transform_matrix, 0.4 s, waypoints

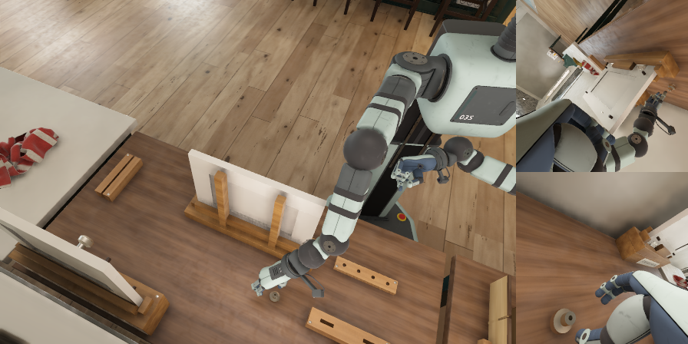R 526 -523 59, 0 -1 -100, 30 -95 1, 46, tips 12 10 104, 20 69 105, 5 68 105, -9 34 55. L 296 -199 278, 89 -44 -10, 45 88 16, 0, tips 18 -37 67, 15 -39 104, 5 -37 62, -8 -33 56. Base. Camera 804 -573 1007, -58 -1 -81, -7 100 4
right matrix: 0.954 0.300 0.000 0.526 0.300 -0.954 -0.010 -0.523 -0.003 0.009 -1.000 0.059; gripper: 0.046; thumb: 0.012 0.010 0.104; index: 0.020 0.069 0.105; middle: 0.005 0.068 0.105; ring: -0.009 0.034 0.055
left matrix: -0.012 0.453 0.892 0.296 0.189 0.877 -0.442 -0.199 -0.982 0.163 -0.096 0.278; gripper: 0.000; thumb: 0.018 -0.037 0.067; index: 0.015 -0.039 0.104; middle: 0.005 -0.037 0.062; ring: -0.008 -0.033 0.056
base: 0.000 0.000 0.000

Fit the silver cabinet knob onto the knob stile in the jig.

right matrix: 0.954 0.300 0.001 0.527 0.300 -0.954 -0.007 -0.522 -0.001 0.007 -1.000 0.050; thumb: 0.013 0.010 0.104
left matrix: -0.012 0.452 0.892 0.296 0.188 0.877 -0.442 -0.199 -0.982 0.162 -0.096 0.278; thumb: 0.018 -0.037 0.068; index: 0.014 -0.040 0.105
